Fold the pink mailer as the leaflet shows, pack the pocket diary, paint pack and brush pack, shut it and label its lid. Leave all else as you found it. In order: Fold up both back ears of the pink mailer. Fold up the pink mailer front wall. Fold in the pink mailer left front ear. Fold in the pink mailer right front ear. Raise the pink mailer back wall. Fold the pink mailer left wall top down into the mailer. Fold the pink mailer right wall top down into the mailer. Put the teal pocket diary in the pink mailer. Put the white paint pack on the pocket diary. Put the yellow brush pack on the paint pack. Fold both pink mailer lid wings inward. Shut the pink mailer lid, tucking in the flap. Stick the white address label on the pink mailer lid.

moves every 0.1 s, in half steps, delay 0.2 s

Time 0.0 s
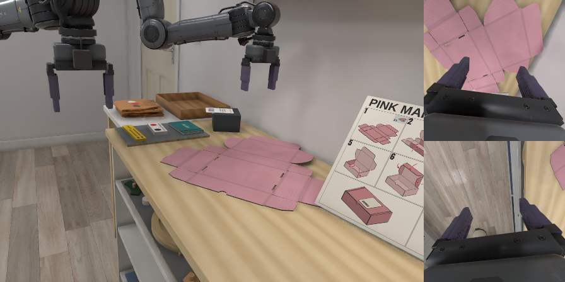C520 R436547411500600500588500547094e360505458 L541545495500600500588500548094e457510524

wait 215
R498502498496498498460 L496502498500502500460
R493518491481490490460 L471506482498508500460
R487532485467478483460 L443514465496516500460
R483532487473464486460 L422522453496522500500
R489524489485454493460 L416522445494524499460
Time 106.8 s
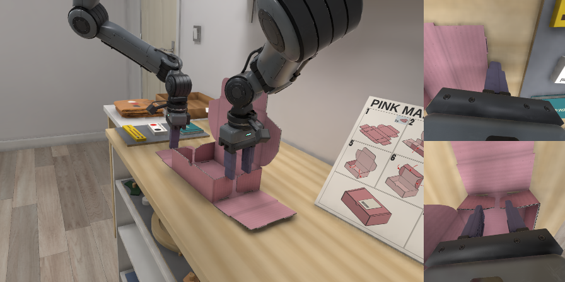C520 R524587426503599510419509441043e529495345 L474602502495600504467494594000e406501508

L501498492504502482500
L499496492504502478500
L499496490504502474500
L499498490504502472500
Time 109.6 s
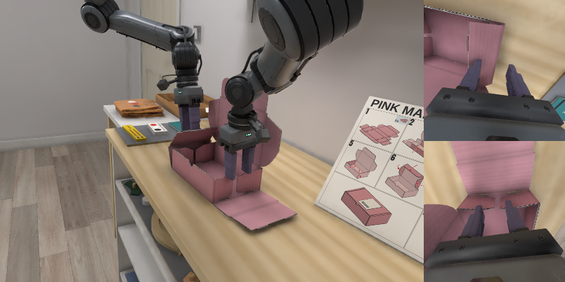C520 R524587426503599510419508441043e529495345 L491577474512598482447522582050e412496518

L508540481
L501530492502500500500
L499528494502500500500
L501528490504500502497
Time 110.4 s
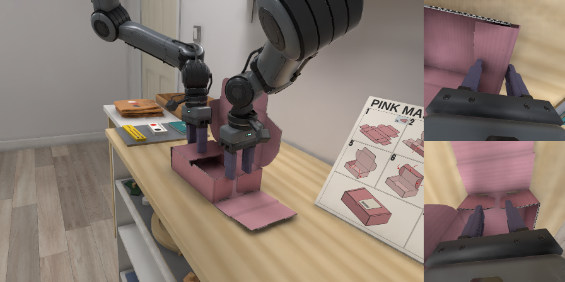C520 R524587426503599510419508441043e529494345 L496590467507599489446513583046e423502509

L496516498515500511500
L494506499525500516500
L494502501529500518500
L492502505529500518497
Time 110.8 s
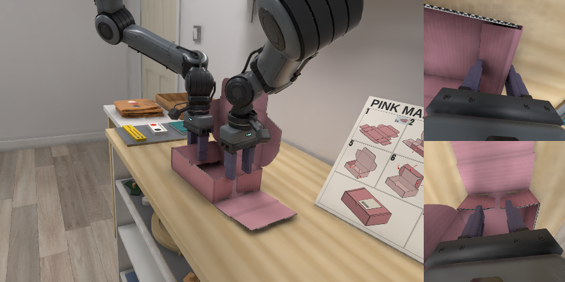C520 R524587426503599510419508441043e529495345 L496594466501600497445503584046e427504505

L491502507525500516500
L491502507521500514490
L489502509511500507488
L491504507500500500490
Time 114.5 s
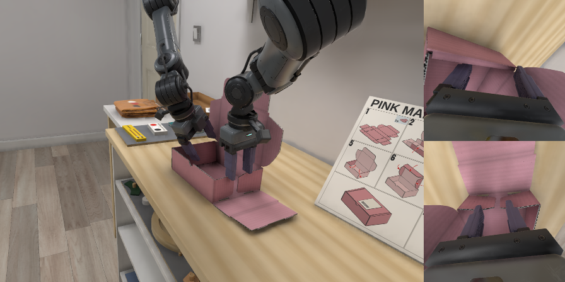C520 R524587426504599511419510442045e529494344 L501588470543584534551447568083e459486520

L487500509502502502500
L485498517
L482498521
L482496521
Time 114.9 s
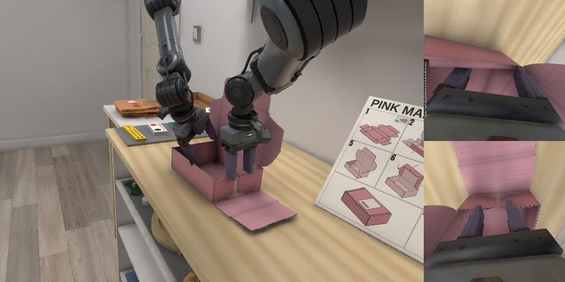C520 R524587425504599511419510442045e529494344 L501589470543584534556446562084e460486519

L485496517
hold
L487504515
L487512515
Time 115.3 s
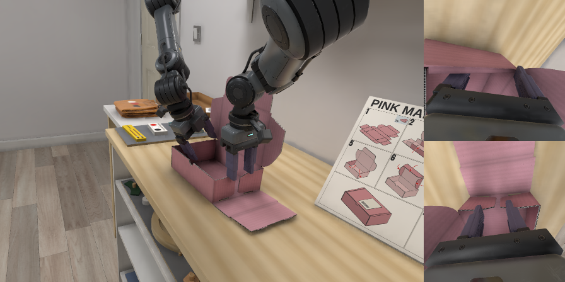C520 R525587425505599511419510442044e529494344 L501588471543584534556446563084e460485521

L487518515506502504500
L485524513
L483526511
L479528510
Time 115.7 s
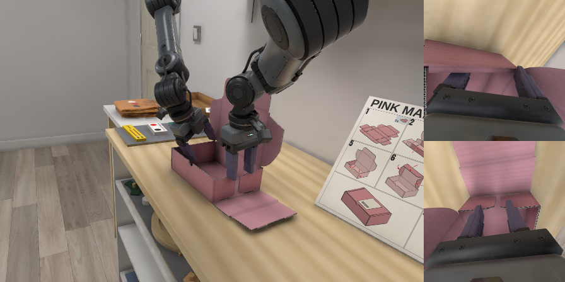C520 R525587425505599511419510442045e529494344 L501590471543584534556446563083e460485520

L479532510
L477530508
hold
hold
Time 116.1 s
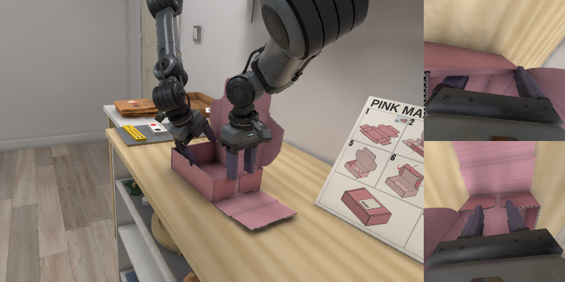C520 R525587425505599511419510442044e529494344 L501591471545582536555443561086e462486517

R493528487 L484526503
R497522490 L488524497
R499516492 L488524495
R503508494
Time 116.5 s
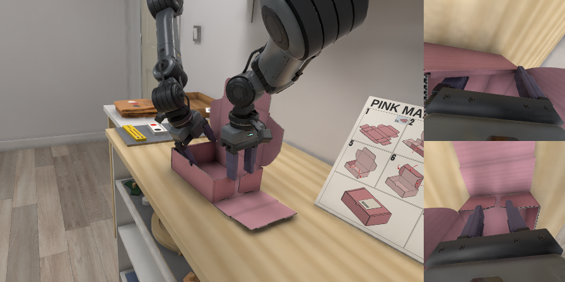C520 R525586425504599510419510442045e529494344 L501591471545581538555442560086e463486517

R502502496
R502494496498500500460
R499484494498508502460
R501478488496520502460
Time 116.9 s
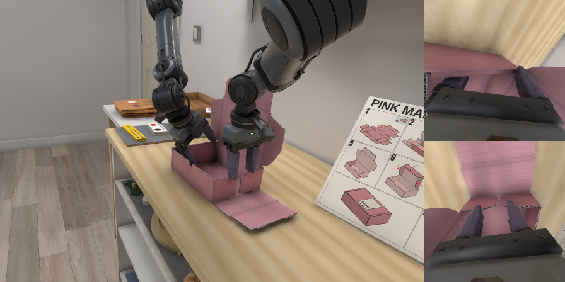C520 R526586425504600509419508441048e530494345 L501591471545581538555441560086e463487516

R501480484494536503460
R502486480493548507464
R502488478491554507500
R504488474491558507500
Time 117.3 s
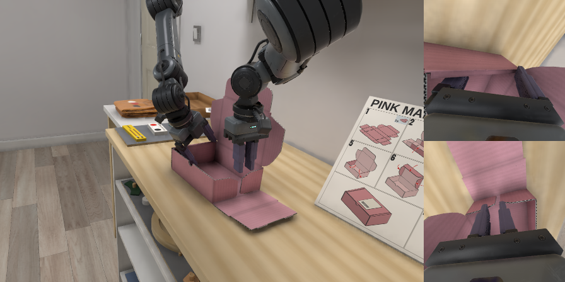C520 R526581422503600505409505459014e529495344 L501591471545581538555441560086e463487516

R513498463494564505500
R526510450496570502500
R529516446498572500500
R529516446500572500500
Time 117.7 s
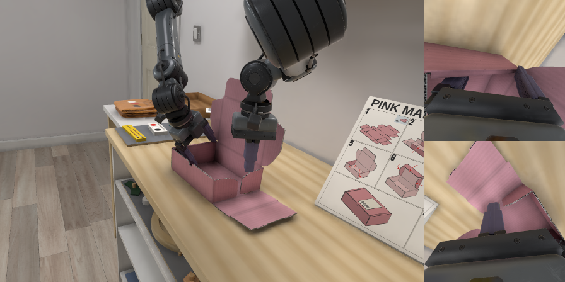C520 R529580416499600500400499504000e525497343 L501591471545581538555441560086e463487516

R529520444498568500500
R531526444498560498500
R533536445496540498500
R535546439492522499500
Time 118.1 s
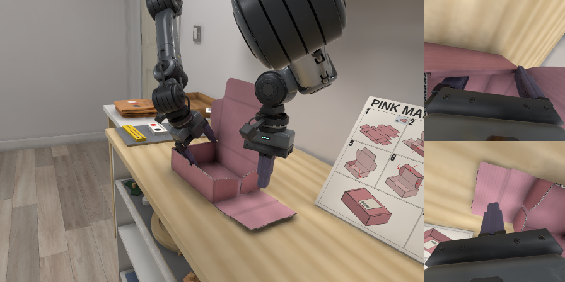C520 R537584404499600499416500555000e521496334 L501591471545581538555441560086e463487516

R530546448492514499500
R523544462492510499500
R512538477
R503530490
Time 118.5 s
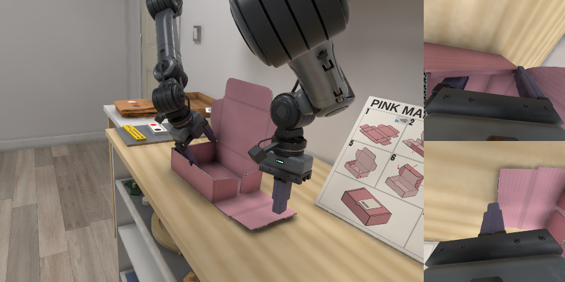C520 R544593393500600494427504569000e520495330 L501591471545581538555441560086e463487516

R496518496
hold
R496502498
hold
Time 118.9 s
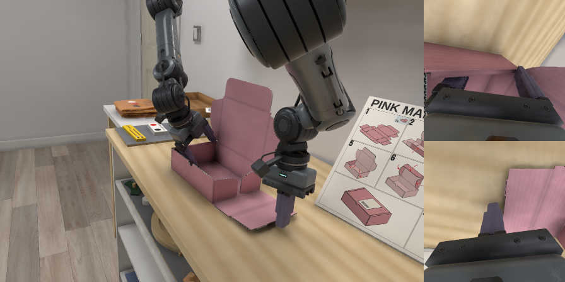C520 R546598391500600493428505569000e520496331 L501591471545581538555441559086e463487516

hold
hold
R494502496
R492502495
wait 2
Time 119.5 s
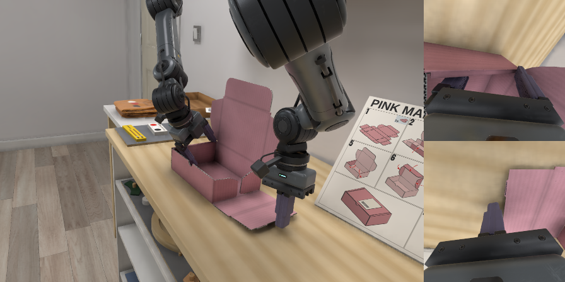C520 R546598390500600493428505569000e520496331 L501591471545581538555441559086e463487516

R500506498500498500500
R502510500
R500510500500498500500
R498510500
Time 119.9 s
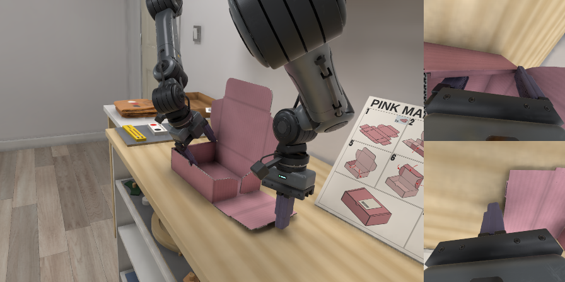C520 R546599391500600493427505569000e520496331 L501591471545581538555441559086e463487516

R496510500
R496510500
R496508500
R494504501
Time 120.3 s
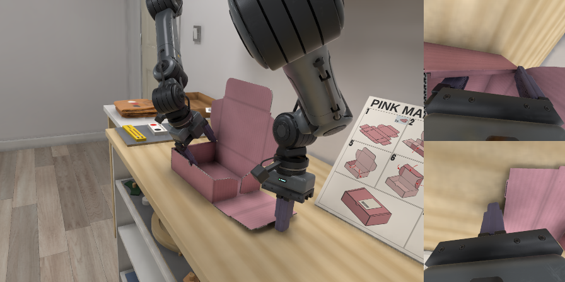C520 R546601391500600493427505568000e520496332 L501591471545581538555441559086e463487516

R491506507
R489506511
R487506513
R485506515
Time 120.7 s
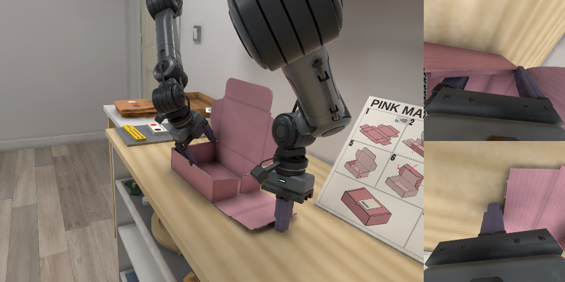C520 R546601391501600492427506568000e520497333 L501591471545581539555441559086e463487516

R487504513504498500500
R489504509506498499500
R489502507508500495500
R489500507513500491500
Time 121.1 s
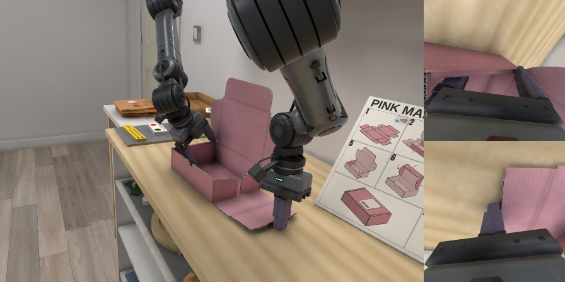C520 R545601392502600493427506568000e519497333 L501591471545580539555441559086e463487516

R490500505517498489500e497482462
R492498505519498488500e498478458
R491496507521498486500
R491496507523498484500
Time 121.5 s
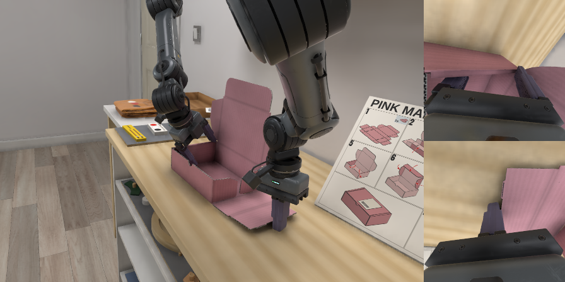C520 R545601393509600502427505568000e519494327 L501591471545580539555441559086e463487516

R492498505525498484500
R492496505525498484500
R492496505525498484500
R492496505523500486500
